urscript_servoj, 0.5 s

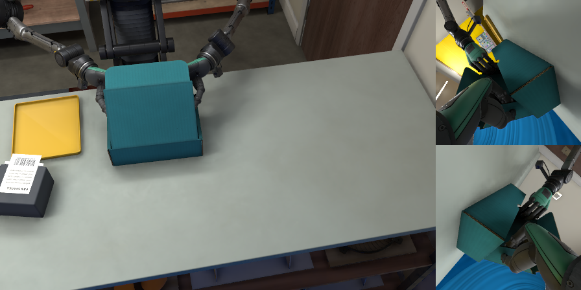R joints 16 38 -34 117 22 -16 -75, 541 -61 913, 99 2 -10, -3 100 -8, 2, tips 15 32 123, 21 46 124, 4 52 124, -12 66 121, -27 49 109. L joints 9 37 -19 114 77 -23 -131, 549 135 911, 99 -11 -10, 12 99 7, 5, tips 15 -31 123, 23 -45 124, 4 -57 124, -13 -69 121, -27 -67 109. Torso joints 240. Base. Camera 1354 64 1885, -56 11 -82, 18 98 1
servoj([0.2735, 0.6666, -0.5939, 2.0383, 0.3821, -0.2855, -1.3076]) # right
rq_move(249) # right
set_thumb([0.015, 0.032, 0.123]) # right
set_index([0.021, 0.046, 0.124]) # right
set_middle([0.004, 0.052, 0.124]) # right
set_ring([-0.012, 0.066, 0.121]) # right
set_little([-0.027, 0.049, 0.109]) # right
servoj([0.1562, 0.6504, -0.3230, 1.9851, 1.3499, -0.3963, -2.2824]) # left
rq_move(241) # left
set_thumb([0.015, -0.031, 0.123]) # left
set_index([0.023, -0.045, 0.124]) # left
set_middle([0.004, -0.057, 0.124]) # left
set_ring([-0.013, -0.069, 0.121]) # left
set_little([-0.027, -0.067, 0.109]) # left
set_torso([0.240])
set_base([0.000, 0.000, 0.0000])

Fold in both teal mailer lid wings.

servoj([0.2779, 0.6656, -0.6001, 2.0308, 0.3847, -0.2856, -1.3068]) # right
rq_move(255) # right
set_thumb([0.016, 0.043, 0.120]) # right
set_index([0.020, 0.038, 0.121]) # right
set_ring([-0.012, 0.064, 0.121]) # right
set_little([-0.028, 0.049, 0.109]) # right
servoj([0.1613, 0.6484, -0.3287, 1.9784, 1.3471, -0.4004, -2.2822]) # left
rq_move(255) # left
set_thumb([0.018, -0.044, 0.120]) # left
set_index([0.019, -0.036, 0.120]) # left
set_middle([0.004, -0.055, 0.124]) # left
set_little([-0.028, -0.067, 0.110]) # left
set_base([0.000, 0.000, -0.0001])
